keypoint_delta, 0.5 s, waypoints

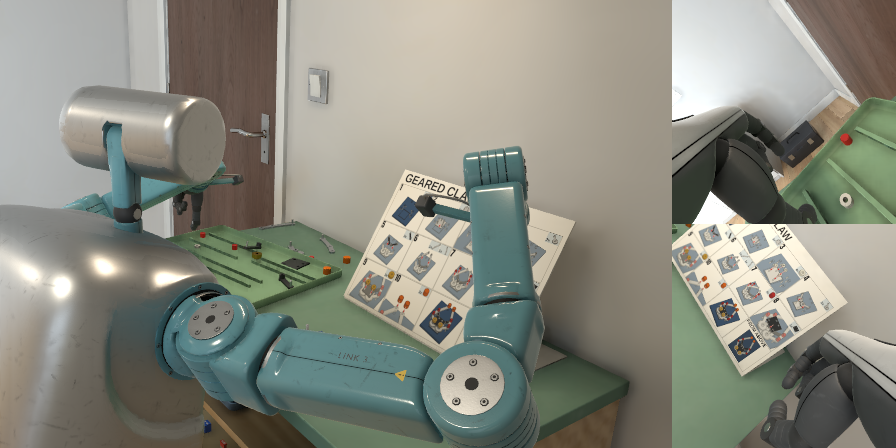R 238 367 854, 0 100 0, 54 0 84, 8, tips 18 30 107, 18 63 108, 6 43 74. L -345 495 1566, -12 98 17, 60 21 -78, 41, tips 16 -7 120, 15 -84 120, 6 -43 74. Base. Camera 574, 1 30 95, 100 -5 0

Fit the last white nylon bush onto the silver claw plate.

R500500500t500499500i500500500m500500500 L500500500483495522516506479t502480486i502517487m500500500
